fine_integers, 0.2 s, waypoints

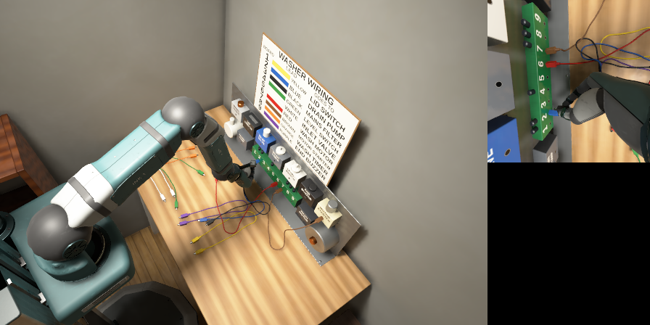R 690 51 98, 86 39 -34, -14 -45 -88, 0, tips 16 35 124, 16 56 126, 7 45 63. Base. Camera 110 -425 1134, 44 40 -80, 73 -68 7
68972,5076,9751,-18908,7823,-9843,4,1565,3525,12425,1625,5573,12591,676,4484,6292,0,0,0

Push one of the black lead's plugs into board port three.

70636,4672,8241,-18883,7870,-9868,0,1844,6134,11325,2124,2860,11288,670,4482,6277,-2,0,1
